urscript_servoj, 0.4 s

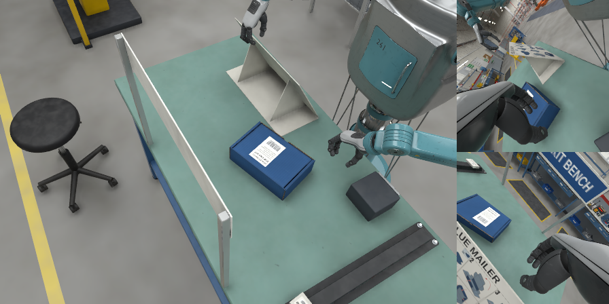R joints 101 53 -77 100 83 -88 37, 503 -261 329, -24 -4 -97, 96 17 -24, 26, tips 15 26 124, 21 67 125, 4 67 125. L joints 73 61 -70 106 98 -59 -47, 470 218 194, 17 2 -98, -14 99 0, 40, tips 15 -19 125, 21 -74 125, 4 -74 125. Torso joints 353. Base. Camera 1079 593 1135, -27 -49 -83, -88 48 0
servoj([1.7625, 0.9271, -1.3413, 1.7472, 1.4441, -1.5446, 0.6378]) # right
rq_move(185) # right
set_thumb([0.015, 0.026, 0.124]) # right
set_index([0.021, 0.067, 0.125]) # right
set_middle([0.004, 0.067, 0.125]) # right
servoj([1.2766, 1.0600, -1.2240, 1.8551, 1.7142, -1.0314, -0.8146]) # left
rq_move(148) # left
set_thumb([0.015, -0.019, 0.125]) # left
set_index([0.021, -0.074, 0.125]) # left
set_middle([0.004, -0.074, 0.125]) # left
set_torso([0.353])
set_base([0.000, 0.000, 0.0000])

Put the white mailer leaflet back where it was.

halt
